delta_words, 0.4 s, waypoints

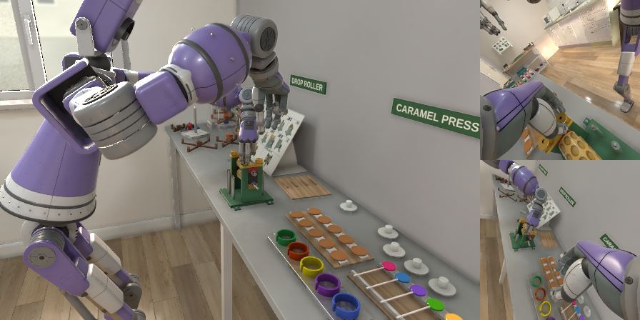R 63 198 760, 0 100 0, 50 0 87, 35, tips 15 22 124, 23 71 125, 6 72 125, -10 40 66. L 20 415 1121, 0 100 0, 3 0 100, 19, tips 14 -31 124, 23 -65 125, 5 -65 125, -10 -43 56. Base. Camera 592, 0 35 94, 100 -1 0

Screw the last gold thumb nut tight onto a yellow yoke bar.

R right 0 close 1t500500500i500500500m500501500r500500500 L right 2 near 1 cw 48 close 15t501485495i500508498m501507497r500500500 B500500500
